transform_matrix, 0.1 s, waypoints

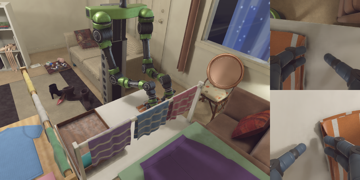R 617 -78 42, -2 1 -100, -99 12 2, 32, tips 0 -25 146, 12 24 147, -12 24 147. L 619 96 41, -2 0 -100, 100 0 -2, 33, tips 0 25 145, 12 -24 147, -12 -24 147. Base. Camera 1311 -816 1004, -63 50 -59, 60 80 5
right matrix: -0.120 -0.993 -0.020 0.617 -0.993 0.120 0.006 -0.078 -0.003 0.020 -1.000 0.042; gripper: 0.032; thumb: 0.000 -0.025 0.146; index: 0.012 0.024 0.147; middle: -0.012 0.024 0.147
left matrix: -0.004 1.000 -0.023 0.619 1.000 0.004 0.003 0.096 0.003 -0.022 -1.000 0.041; gripper: 0.033; thumb: 0.000 0.025 0.145; index: 0.012 -0.024 0.147; middle: -0.012 -0.024 0.147
base: 0.000 0.000 0.000

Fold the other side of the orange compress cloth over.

right matrix: -0.282 -0.956 -0.078 0.592 -0.960 0.280 0.025 -0.084 -0.002 0.082 -0.997 0.066; gripper: 0.036; thumb: 0.000 -0.027 0.146; index: 0.012 0.026 0.147; middle: -0.012 0.026 0.147
left matrix: -0.004 0.996 -0.088 0.592 1.000 0.003 -0.002 0.091 -0.002 -0.088 -0.996 0.065; gripper: 0.036; thumb: 0.000 0.027 0.145; index: 0.012 -0.026 0.147; middle: -0.012 -0.026 0.147
